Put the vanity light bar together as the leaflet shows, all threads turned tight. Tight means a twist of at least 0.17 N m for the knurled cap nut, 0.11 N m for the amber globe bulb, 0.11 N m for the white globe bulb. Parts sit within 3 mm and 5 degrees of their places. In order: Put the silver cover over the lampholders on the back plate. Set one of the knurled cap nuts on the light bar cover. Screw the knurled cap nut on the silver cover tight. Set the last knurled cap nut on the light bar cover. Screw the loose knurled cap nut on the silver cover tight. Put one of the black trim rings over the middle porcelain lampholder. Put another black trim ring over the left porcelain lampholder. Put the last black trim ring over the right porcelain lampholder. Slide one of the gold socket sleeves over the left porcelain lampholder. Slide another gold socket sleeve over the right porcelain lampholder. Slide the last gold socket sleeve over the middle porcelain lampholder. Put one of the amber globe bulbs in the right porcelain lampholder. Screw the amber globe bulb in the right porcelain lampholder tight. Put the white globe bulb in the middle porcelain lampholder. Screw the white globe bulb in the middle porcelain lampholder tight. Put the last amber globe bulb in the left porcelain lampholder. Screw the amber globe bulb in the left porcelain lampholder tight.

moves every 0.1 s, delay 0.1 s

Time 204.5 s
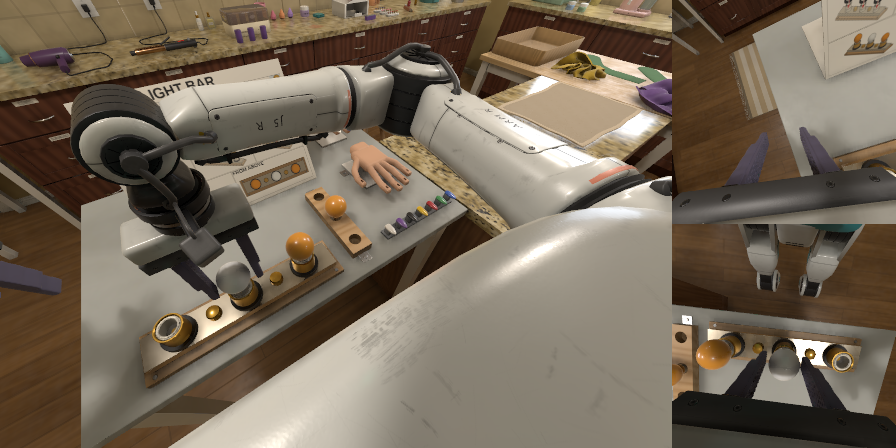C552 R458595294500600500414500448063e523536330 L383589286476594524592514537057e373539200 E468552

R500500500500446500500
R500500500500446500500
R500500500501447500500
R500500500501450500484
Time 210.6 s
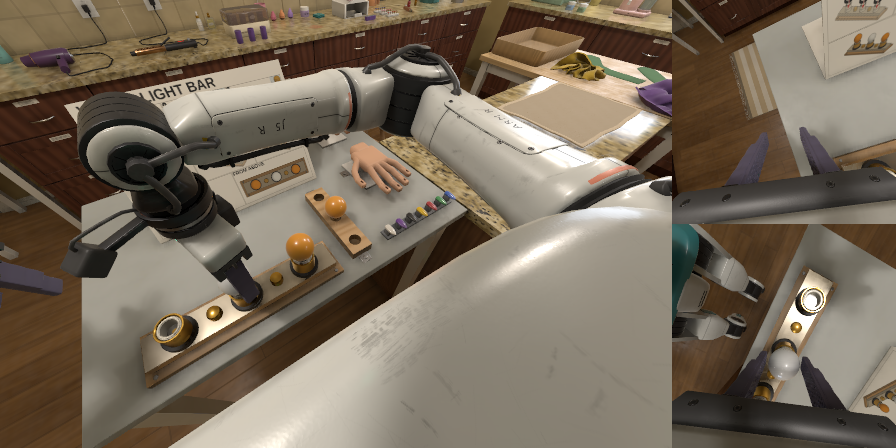C552 R458596294500600501422499563063e524536330 L383589286476594524592514537057e373539200 E468552

R500500500500447499500
R500500500500447500500
R500500500500446500500
R500500500500446500500
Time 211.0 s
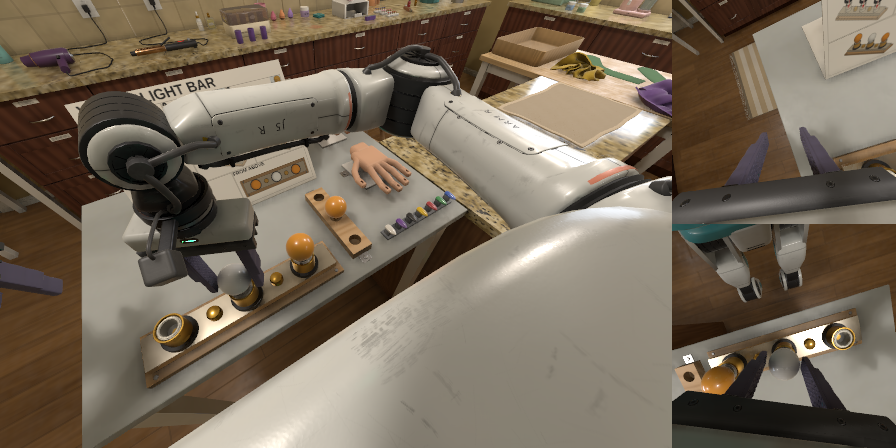C552 R458596294499600500403500476063e524536330 L383589286476594524592514537057e373539200 E468552

R500500500500446499500
R500500500500446499500
R500500500500446500500
R500500500500446500500
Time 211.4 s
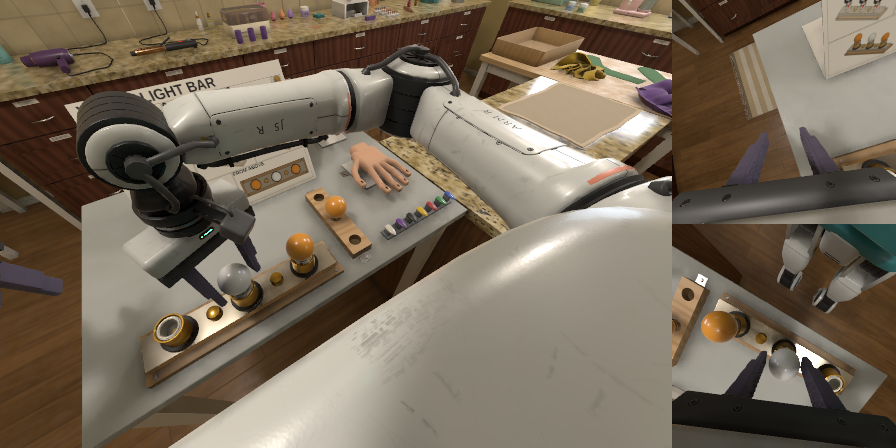C552 R458596294500600500452500413063e524536330 L383589286476594524592514537057e373539200 E468552

R500500500500447500500
R500500500500450500484
R500500500500466500500
R500500500501483500500
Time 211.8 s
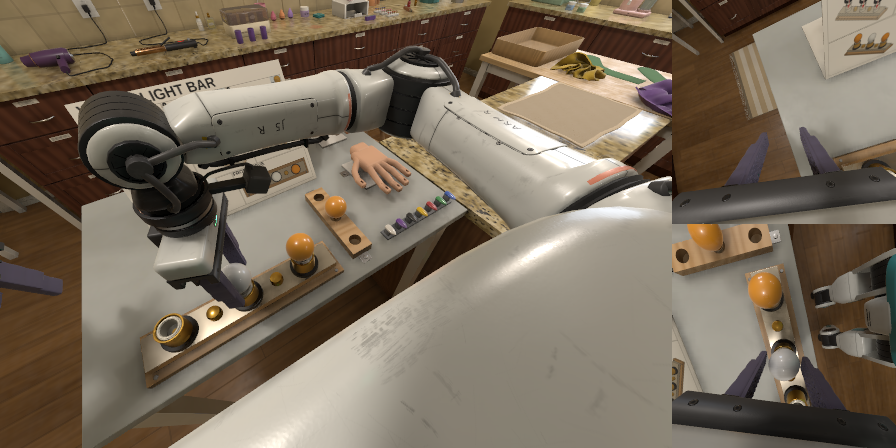C552 R458596294500600500525500403063e524536330 L383589286476594524592514537057e373539200 E468552

hold
R500500500500499500500
hold
R500500500500500500495
hold
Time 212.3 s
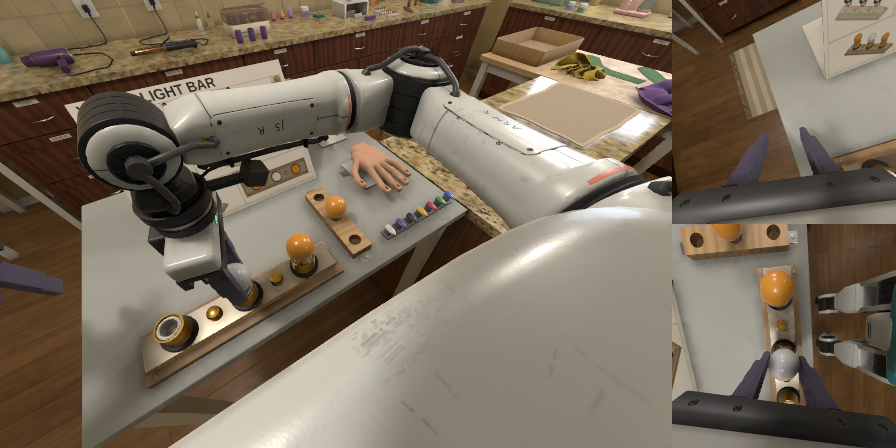C552 R458596294500600500534500406051e524536330 L383589286476594524592514537057e373539200 E468552

hold
R500500500500523500500
R500500500500546500500
R500500500500553500500
R500500500500553501500
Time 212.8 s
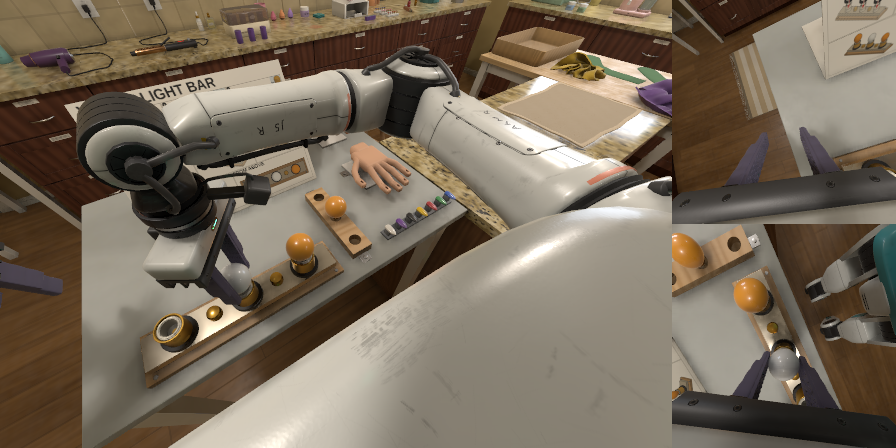C552 R458596294500600500490500401051e523536330 L383589286476594524592514537057e373539200 E468552

R500500500500554501500
R500500500500554500500
R500500500500554500500
R500500500500554500500
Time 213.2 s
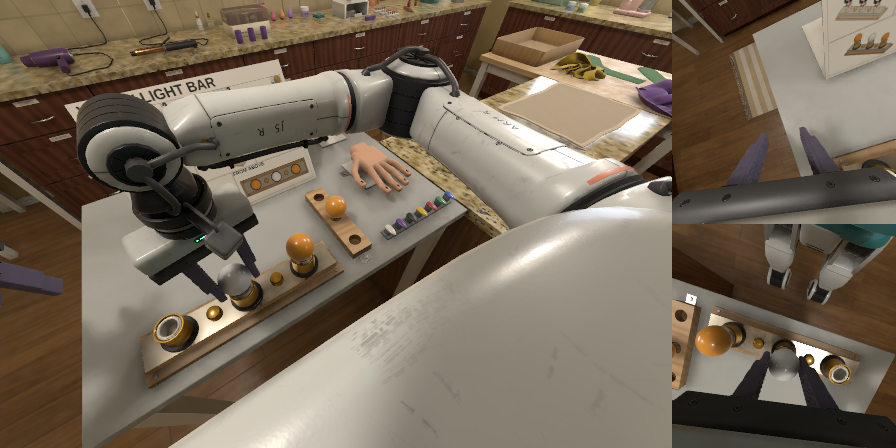C552 R458597293500600501421500439051e523536330 L383589286476594524592514537057e373539200 E468552

R500500500500554501500
R500500501500554501500
R500500501500554501500
R500500501500554501500
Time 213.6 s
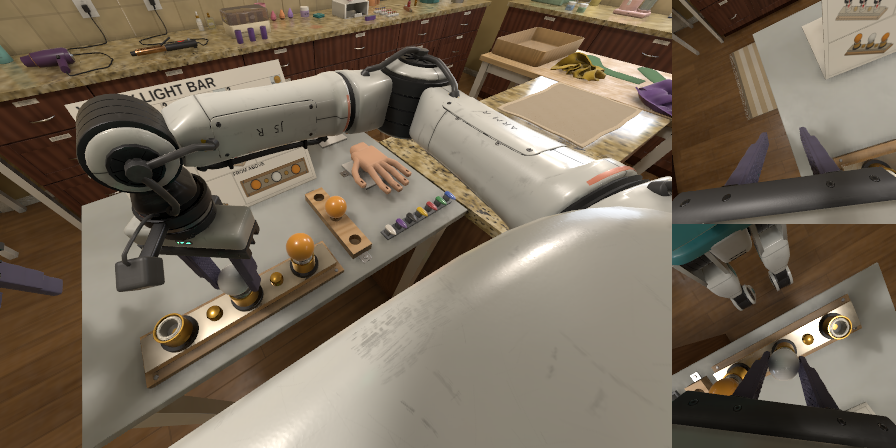C552 R458597293500600501401500517051e523536330 L383589286476594524592514537057e373539200 E468552

R500500501500553501500
R500500501500554501500
R501500501500554501500
R501500501501554501500e501496501
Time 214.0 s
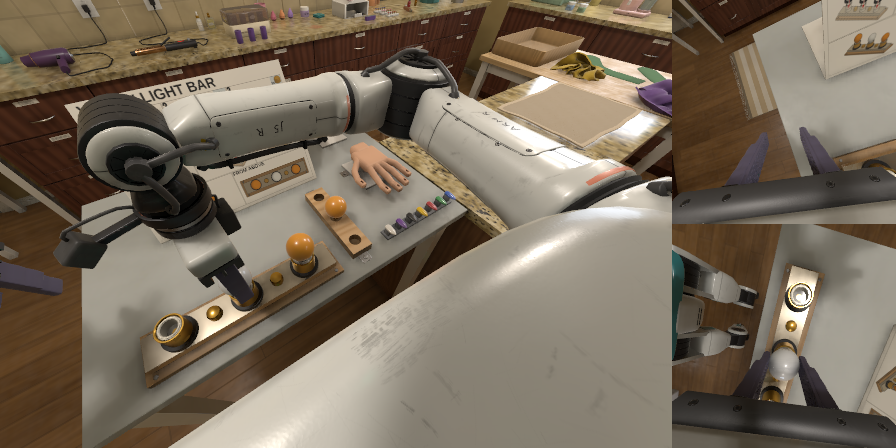C552 R458597293500600500445500584051e523537330 L383589286476594524592514537057e373539200 E468552

R501500500501554500500
R501500500501554500500
R501500500501554500500
R501500500501554500500
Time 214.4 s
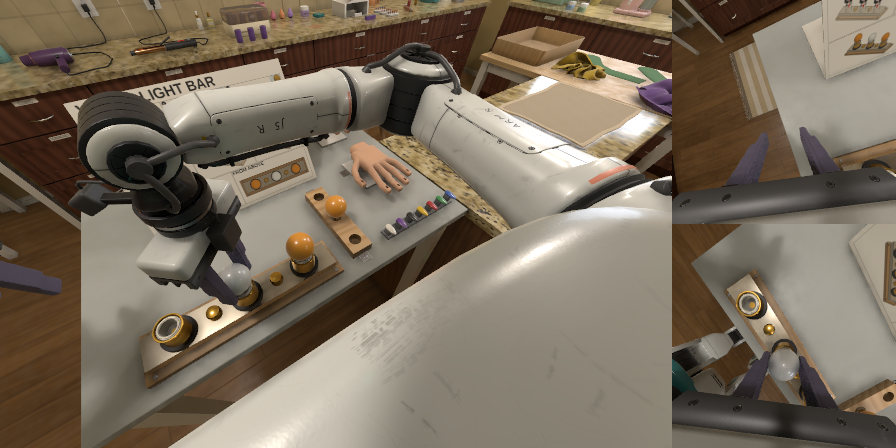C552 R458596293500600500524500597051e524536330 L383589286476594524592514537057e373539200 E468552

R501500500500553500500
R501500500500553500500
R501500500500554500500
R501500500500554500500
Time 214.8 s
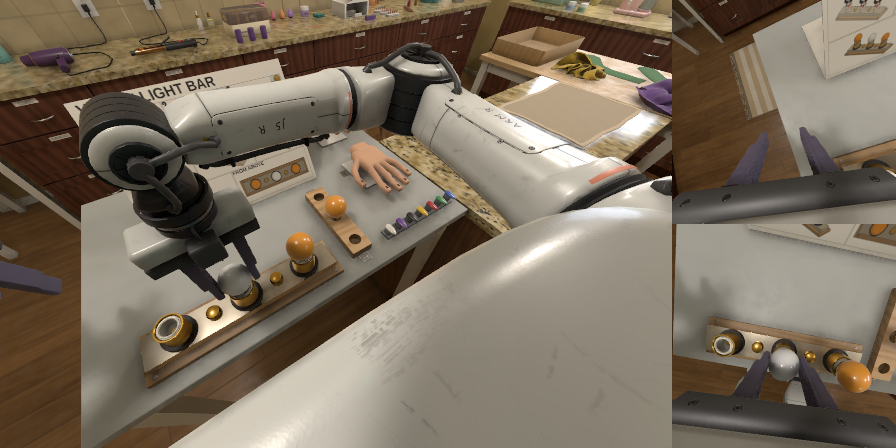C552 R458597294499600500581500558051e524536330 L383589286476594524592514537057e373539200 E468552

R501500500500554500500
R500500500500554500500
R500500500500554500500
R500500500500551500512
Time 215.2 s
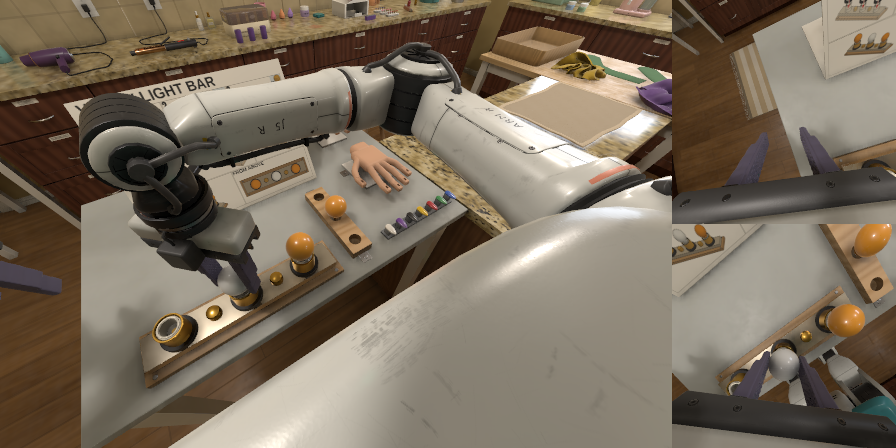C552 R458597294500600500598500480051e524535330 L383589286476594524592514537057e373539200 E468552

R500500500500534500500
hold
R500500500500483500500
R500500500500458500500
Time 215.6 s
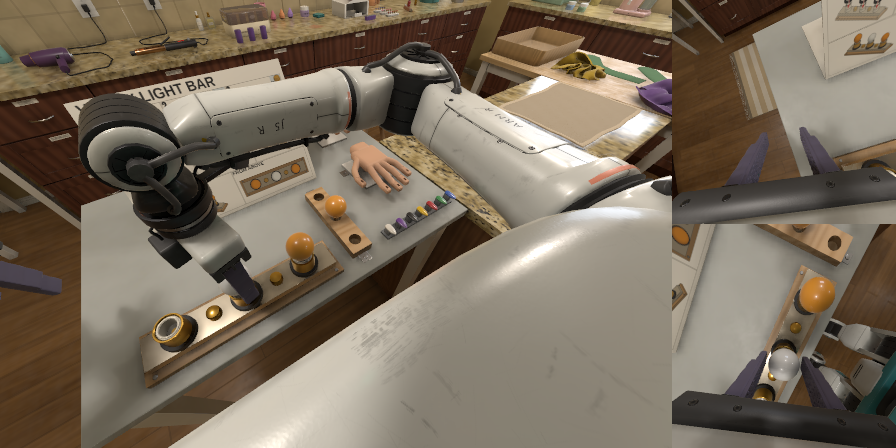C552 R458597294500600500578500437063e524535330 L383589286476594524592514537057e373539200 E468552

R500500500500448500500
R500500500500447500500
R500500500500446500500
R500500500500446500500
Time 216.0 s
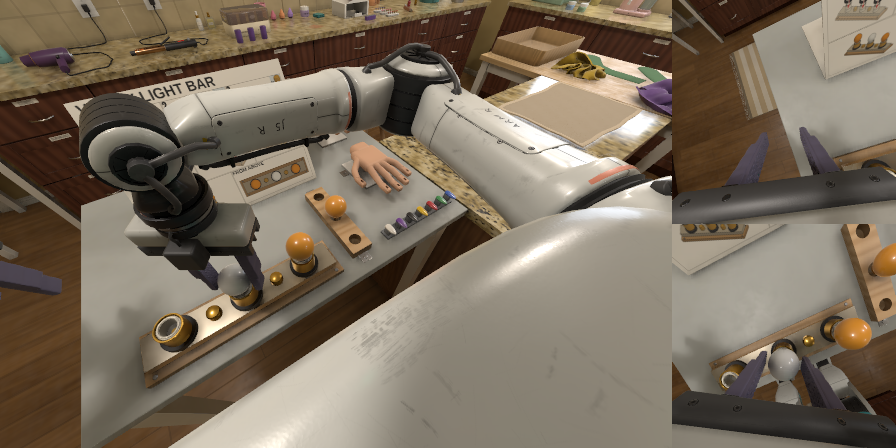C552 R458597294500600500600500510063e524536330 L383589286476594524592514537057e373539200 E468552

R500500500500446500500
R500500500500446500500
R500500500500446500500
R500500500500447500500
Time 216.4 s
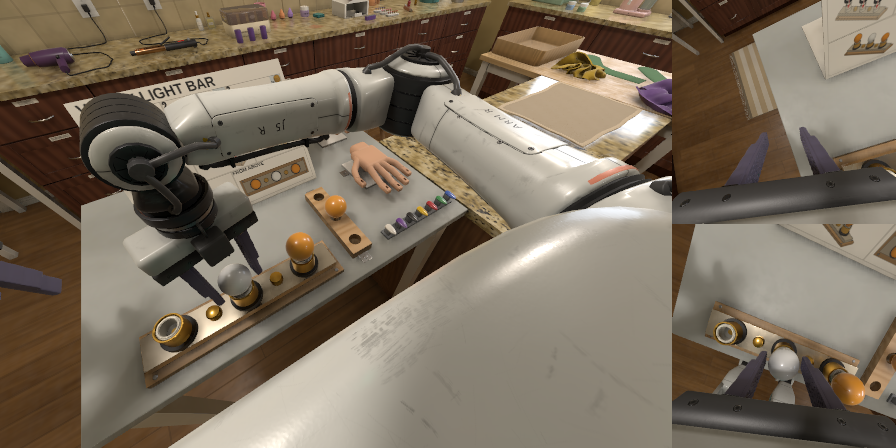C552 R458597294500600500560500580063e524536330 L383589286476594524592514537057e373539200 E468552

R500500500500447500500
R500500500500446500500
R500500500500446500500
R500500500500446500500
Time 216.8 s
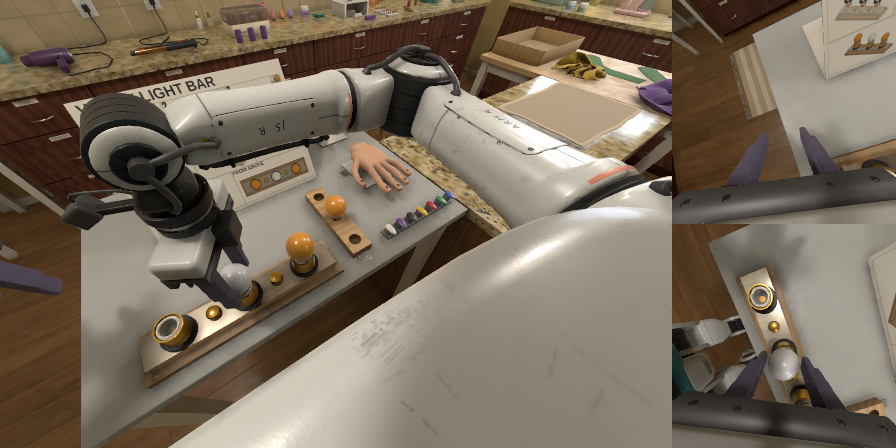C552 R458597294500600500493500600063e524536330 L383589286476594524592514537057e373539200 E468552

R500500500501446500500
R500500500501446500500
R500500500500446499500
R500500500500447499500
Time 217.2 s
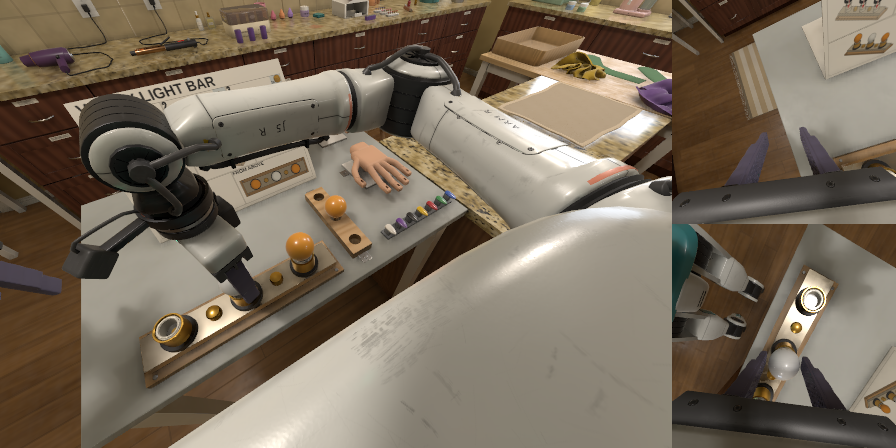C552 R458597294499600501416499555063e524536330 L383589286476594524592514537057e373539200 E468552

R500500500500447500500
R500500500500446500500
R500500500500446500500
R500500500500446499500
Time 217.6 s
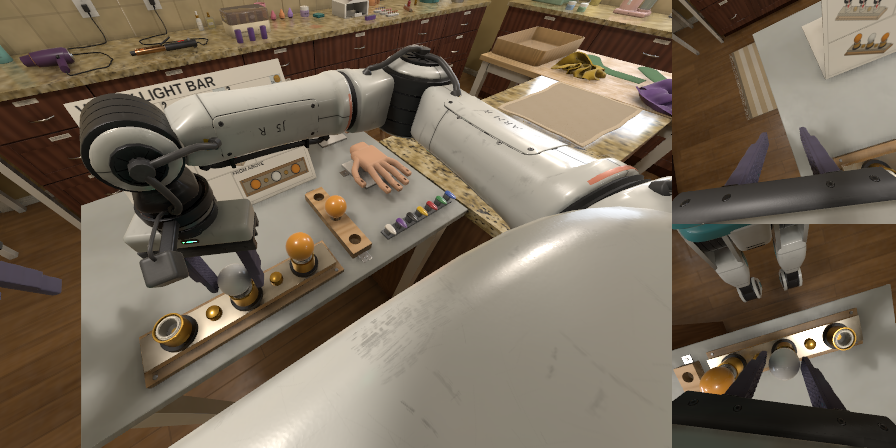C552 R458597294499600501403500476063e524536330 L383589286476594524592514537057e373539200 E468552

R500500500500446499500
R500500500500446500500
R500500500500446500500
R500500500500447500500
